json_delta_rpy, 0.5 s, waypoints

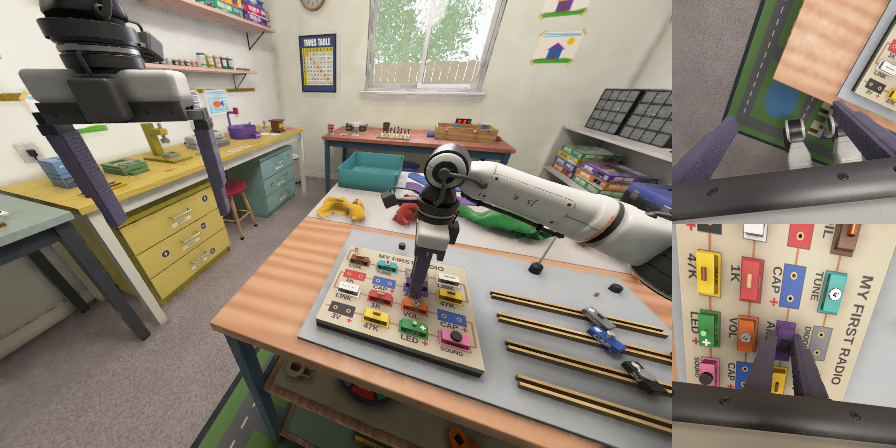R 462 -271 61, 0 0 -100, 85 -53 0, 19. L 486 147 277, 0 0 -100, 0 -100 0, 128. Base. Camera 157 -20 430, 83 -19 -53, -22 -97 0

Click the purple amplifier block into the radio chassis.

{"right": {"position": {"x": -0.1, "y": -0.5, "z": -22.2}, "rotation": {"roll": -0.1, "pitch": 0.4, "yaw": -0.5}, "grip": 0.00}, "base": {"forward": -0.4, "left": 0.0, "turn_left": 0.0}}
